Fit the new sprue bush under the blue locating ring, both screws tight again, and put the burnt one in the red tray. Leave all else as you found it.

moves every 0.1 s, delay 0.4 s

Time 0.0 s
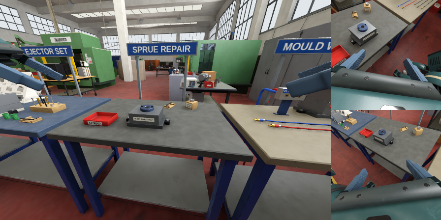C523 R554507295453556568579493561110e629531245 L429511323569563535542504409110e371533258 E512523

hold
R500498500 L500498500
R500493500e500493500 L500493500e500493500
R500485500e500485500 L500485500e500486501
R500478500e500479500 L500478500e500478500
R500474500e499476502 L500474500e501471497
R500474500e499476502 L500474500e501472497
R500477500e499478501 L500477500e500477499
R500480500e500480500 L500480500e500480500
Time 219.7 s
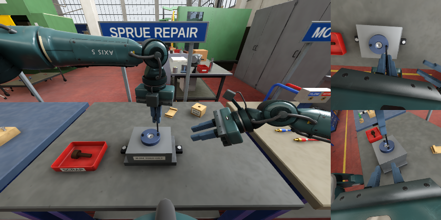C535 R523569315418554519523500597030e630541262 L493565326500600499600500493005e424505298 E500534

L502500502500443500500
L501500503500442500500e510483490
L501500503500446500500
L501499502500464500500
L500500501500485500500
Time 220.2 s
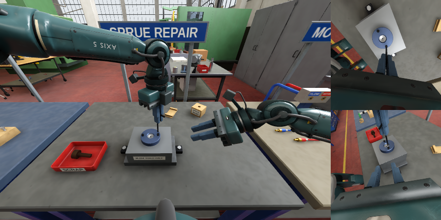C535 R523569315418554519523500597030e630541262 L495565327501600499548500588005e428497294 E500534

hold
L500500500
L500500500500500500500
L500500500
L500501500
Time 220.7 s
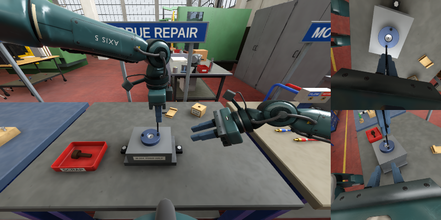C535 R523569315418554519523500597030e630541262 L495565328501600500496501600005e431492291 E500534

L500504500500501500500
L501508500501502500500
L501510500
L500509500500503500500
L499505499499513500500
L499504498499527500500
L499504497500541501500
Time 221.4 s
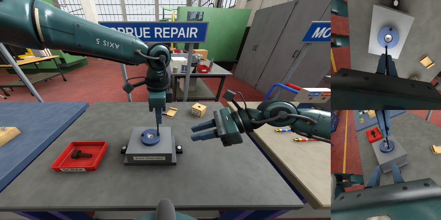C535 R523569315418554519523500597030e630541262 L495567328501600500498500600005e431493292 E500534

L498504497500551501500
L497504497499555500500
L497504497498556500500
L496504498499556501500
L496504498499556501500
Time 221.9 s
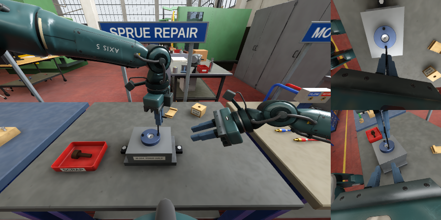C535 R523569315418554519523500597030e630541262 L495568327501600501541499591005e429496294 E500534

L496504499499556501500
L496504499499556501500e495513506
L496504500499556501500e496512505
L496504500499556501500e496512505
L496504501499556501500
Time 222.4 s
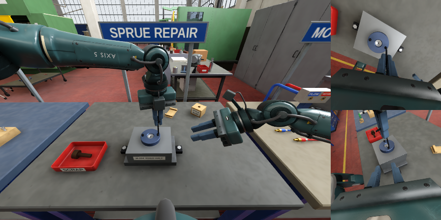C535 R523569315418554519523500597030e630541262 L494568326500600500600500506005e424505299 E500534

L496504501499556501500
L497504502499557501500
L497504502499557502500
L498504503499556502500
L499505503499556501500e500510504
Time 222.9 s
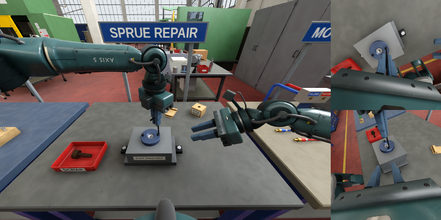C535 R523569315418554519523499597030e630541262 L492568327500600500559500420005e422511301 E500534

L500505503499556501500
L500505503500556500500
L501505502500556500500
L502505502500556501500
L502505502500556501500
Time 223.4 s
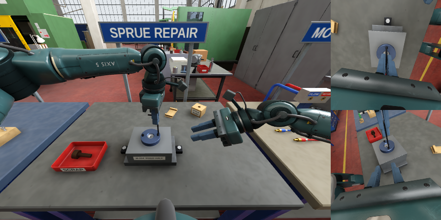C535 R523569315418554519523499597030e630541262 L492568328499600501464501407005e422516303 E500534

L502505502499557501500e502508503
L502505501500556501500
L502505501500556501500
L502505500500556501500
L502505500500553501500
